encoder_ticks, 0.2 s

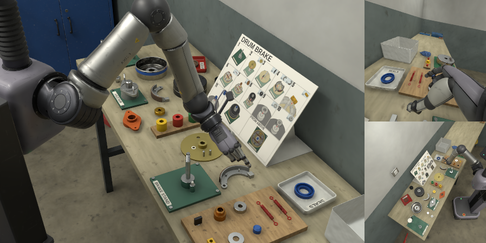R joints 140 16 -24 120 82 42 31, 367 -475 142, 44 -43 -79, -70 -71 0, 49, tips 12 -3 104, 13 81 105, 5 37 62, -8 34 55. Torso joints 834. Base. Camera -461 -824 898, 67 45 -59, 56 -83 0
3642,2233,1770,3415,2981,2531,2399,49,12,-3,104,13,81,105,5,37,62,-8,34,55,834,0,0,2048

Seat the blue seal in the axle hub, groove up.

3642,2232,1771,3414,2983,2532,2398,49,12,-3,104,13,81,105,5,37,62,-8,34,55,834,-14,-20,2043
